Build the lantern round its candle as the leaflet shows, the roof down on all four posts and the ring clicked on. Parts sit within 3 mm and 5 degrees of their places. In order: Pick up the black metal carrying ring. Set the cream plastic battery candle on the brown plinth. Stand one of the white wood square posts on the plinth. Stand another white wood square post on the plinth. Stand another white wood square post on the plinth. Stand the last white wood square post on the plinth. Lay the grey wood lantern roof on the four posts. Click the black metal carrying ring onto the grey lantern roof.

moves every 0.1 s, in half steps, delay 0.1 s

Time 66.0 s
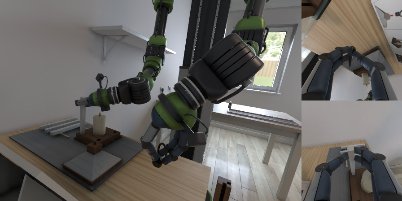C512 R434537388422534553555498583008t500486644i512511646m488511646e500480451 L505546325488596526404496471004t500510645i512488648m488489647e575469385

Rt500498500i500502500m500502500
Rt500497500i500503500m500503500
hold
hold
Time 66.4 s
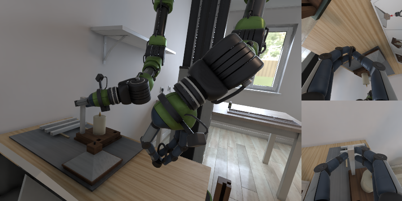C512 R434538388422534553555497583014t500483644i512514647m488514646e500480451 L504546325488596526404496471004t500510645i512488648m488489647e575469385

Ri500504500m500503500
R510492496t500499501m500503500
R526480485500502500500m500503500
R542468477496504498500t500499501
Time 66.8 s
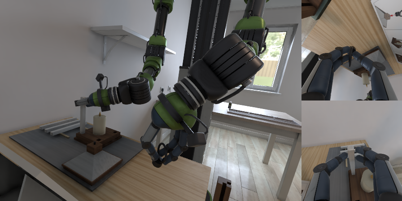C512 R434537388422534553555497583019t500481645i512518647m488517646e500480451 L504546325488596526404496471004t500510645i512488648m488489647e575469385

R553460477486508496500i500501500
R551462487476512494500t500499500
R540466502467516490500
R529474514461520490500
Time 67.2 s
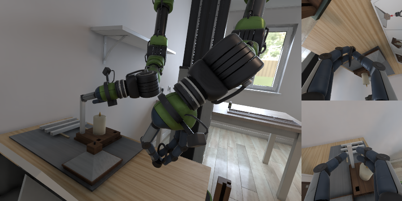C512 R442532385425540553559503581021t500480645i512519647m488519647e502480450 L504546325488596526404496471004t500510645i512488648m488489647e575469385

R521478522457522488500
R518482525457522488500
R515484526458522487500
R514488528458522487500
